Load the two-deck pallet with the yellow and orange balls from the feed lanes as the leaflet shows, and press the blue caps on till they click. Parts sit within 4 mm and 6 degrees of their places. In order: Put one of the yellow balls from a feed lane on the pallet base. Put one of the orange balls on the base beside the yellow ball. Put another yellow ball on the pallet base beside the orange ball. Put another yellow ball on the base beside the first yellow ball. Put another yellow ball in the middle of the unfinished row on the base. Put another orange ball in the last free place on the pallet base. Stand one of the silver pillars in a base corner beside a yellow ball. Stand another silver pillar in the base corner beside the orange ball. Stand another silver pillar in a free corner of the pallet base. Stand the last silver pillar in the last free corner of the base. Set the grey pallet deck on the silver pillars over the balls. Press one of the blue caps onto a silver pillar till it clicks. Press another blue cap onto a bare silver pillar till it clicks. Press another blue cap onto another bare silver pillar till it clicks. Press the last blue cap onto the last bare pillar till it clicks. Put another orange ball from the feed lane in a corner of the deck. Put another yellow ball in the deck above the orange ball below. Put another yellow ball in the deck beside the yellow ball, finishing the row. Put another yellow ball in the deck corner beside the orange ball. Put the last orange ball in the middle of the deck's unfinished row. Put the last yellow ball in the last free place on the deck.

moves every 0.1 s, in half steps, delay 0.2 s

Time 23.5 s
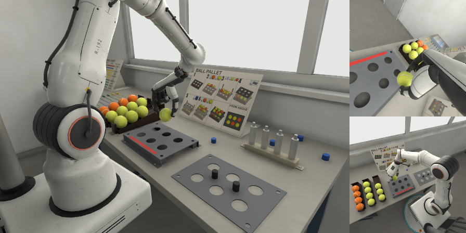C522 R485582462499600501408499539034t521527676i522602678m509564589r486560580l469560572e464466382

R537518414496486500500
R531516427496488500500
R526520439496490500500t501510499i501490498
R520524456
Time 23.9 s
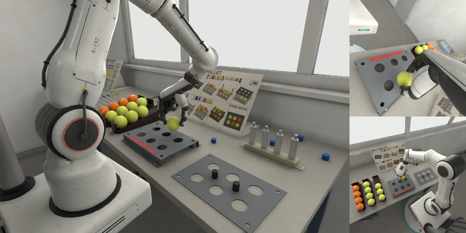C522 R493586444499600501405499530034t521527676i522601678m509564589r486561580l469560572e466465377

R514528471497496501500
R506524487
R501520494498498499500t500507499i500493499
Rt500502500i500498500
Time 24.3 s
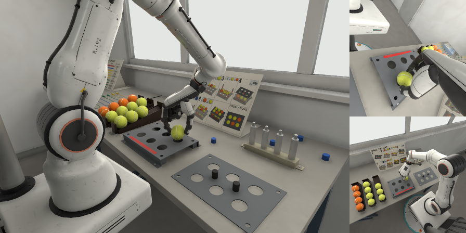C522 R497592437499600500404499527033t522528676i522601677m509564589r486561580l469560572e470466378

R498500499t500499500i500501500
Rt500498500i500501500
Rt500498500i500502500
Rt500498500i500502500
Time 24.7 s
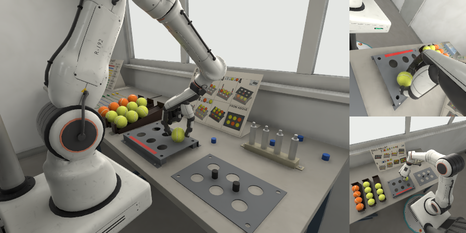C522 R497593437499600500404499527036t521526676i521602678m509564589r486561580l469560572e470467378

Rt500495500i500507500m500499503r500499502l500499502
Rt500496500m500499508r500496504l499500504
Rt500498500i500505500m500499508r500498508l500498505
Rm500500509r500499506l502497508
